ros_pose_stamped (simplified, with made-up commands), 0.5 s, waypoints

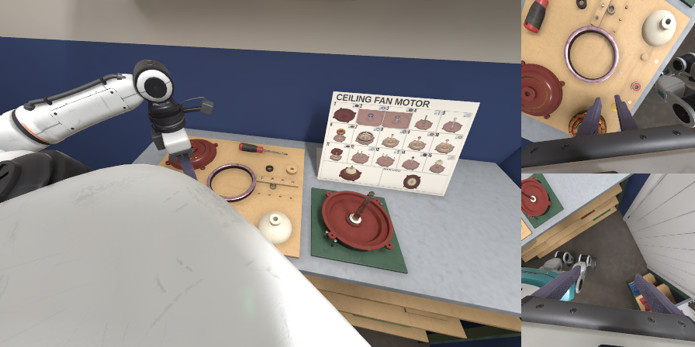R 272 -379 430, 0 0 -100, 0 -100 0, 128. L 216 465 133, 1 -1 -100, -25 -97 1, 32. Base. Head 49 46. Camera 123 61 527, 45 53 -72, 76 -65 0
right_pose: {position: {x: 0.2720, y: -0.3795, z: 0.4300}, orientation: {x: -1.000, y: 0.000, z: 0.000, w: 0.001}}
right_gripper: {position: 0.1280}
left_pose: {position: {x: 0.2160, y: 0.4650, z: 0.1330}, orientation: {x: 0.992, y: -0.123, z: 0.004, w: 0.005}}
left_gripper: {position: 0.0322}
base: {forward: 0.0000, left: 0.0000, turn_left: 0.000}
head: {pan: 0.860, tilt: 0.801}

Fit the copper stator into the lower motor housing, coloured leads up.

right_pose: {position: {x: 0.2721, y: -0.3794, z: 0.4299}, orientation: {x: -1.000, y: 0.000, z: 0.000, w: 0.000}}
left_pose: {position: {x: 0.1386, y: 0.5565, z: 0.0941}, orientation: {x: 0.995, y: -0.098, z: -0.002, w: -0.002}}
head: {pan: 0.858, tilt: 0.801}
